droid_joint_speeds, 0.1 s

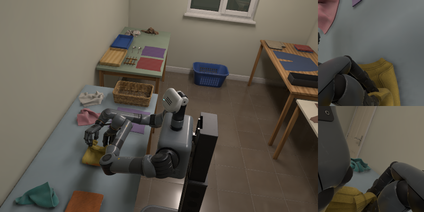R joints 21 37 -12 93 97 -63 -40, 591 -133 873, -1 57 -82, 52 70 48, 2, tips 17 31 124, 24 50 125, 6 50 126, -13 48 121. L joints 70 8 -75 92 47 -97 36, 465 -134 875, -1 58 -82, -64 63 45, 3, tips 16 -36 124, 24 -53 125, 6 -56 124, -13 -49 121. Torso joints 623. Base. Camera 51 1061 2098, 8 -82 -57, -98 -16 9

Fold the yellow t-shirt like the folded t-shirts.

[-0.04, 0.01, 0.00, 0.02, 0.01, 0.01, -0.02, 1.00, 0.000, 0.000, 0.000, 0.000, 0.000, 0.000, 0.000, 0.000, 0.000, 0.000, 0.000, 0.000, 0.05, 0.00, -0.07, -0.02, 0.05, 0.07, 0.05, 1.00, 0.000, 0.000, 0.000, 0.000, 0.000, 0.000, 0.000, 0.000, 0.000, 0.000, 0.000, 0.000, 0.002, 0.000, 0.000, 0.00]
